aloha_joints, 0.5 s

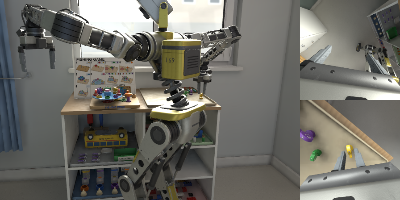R joints 68 124 -106 109 -89 54 66, 122 -569 813, 0 0 -100, -99 -11 0, 27. L joints 31 105 -16 108 107 -100 13, 309 465 1060, 0 0 -100, 0 -100 0, 110. Torso joints 386. Base. Camera -706 1015 1197, 61 -76 -24, -78 -63 1
[0.533, 1.830, -0.278, 1.879, 1.869, -1.753, 0.232, 1.00, 1.194, 2.168, -1.852, 1.897, -1.547, 0.945, 1.152, 0.24, 0.386, 0.000, 0.000, 0.000]

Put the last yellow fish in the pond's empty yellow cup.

[0.533, 1.830, -0.277, 1.879, 1.869, -1.753, 0.232, 1.00, 1.193, 2.133, -1.899, 1.874, -1.560, 0.896, 1.164, 0.24, 0.386, 0.000, 0.000, 0.000]
